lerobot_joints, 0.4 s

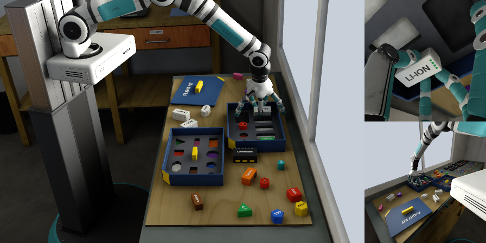R joints -14 64 68 15 48 -105, 692 210 854, -4 19 -98, -32 93 20, 30, tips 0 -25 146, 89 -29 145, 13 18 146, -13 18 146, -89 -29 145. Torso joints 761. Base. Camera 1053 -1244 1708, -37 77 -52, 92 39 -8
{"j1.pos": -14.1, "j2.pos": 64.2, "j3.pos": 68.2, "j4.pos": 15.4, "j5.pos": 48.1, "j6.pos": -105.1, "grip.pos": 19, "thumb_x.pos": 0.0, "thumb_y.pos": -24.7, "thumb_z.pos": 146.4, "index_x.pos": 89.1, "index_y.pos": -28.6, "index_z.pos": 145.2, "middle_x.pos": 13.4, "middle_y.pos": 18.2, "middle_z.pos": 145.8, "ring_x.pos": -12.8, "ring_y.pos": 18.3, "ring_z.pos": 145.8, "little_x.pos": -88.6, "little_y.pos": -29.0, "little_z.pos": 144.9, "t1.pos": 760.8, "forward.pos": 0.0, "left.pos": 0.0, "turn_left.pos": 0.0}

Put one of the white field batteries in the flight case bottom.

{"j1.pos": -14.1, "j2.pos": 64.2, "j3.pos": 68.2, "j4.pos": 15.3, "j5.pos": 48.1, "j6.pos": -105.1, "grip.pos": 26, "thumb_x.pos": 0.0, "thumb_y.pos": -29.4, "thumb_z.pos": 146.7, "index_x.pos": 91.1, "index_y.pos": -29.6, "index_z.pos": 144.2, "middle_x.pos": 16.9, "middle_y.pos": 22.9, "middle_z.pos": 146.1, "ring_x.pos": -16.3, "ring_y.pos": 22.9, "ring_z.pos": 146.1, "little_x.pos": -90.6, "little_y.pos": -29.0, "little_z.pos": 143.9, "t1.pos": 760.8, "forward.pos": -0.1, "left.pos": -0.2, "turn_left.pos": 0.0}
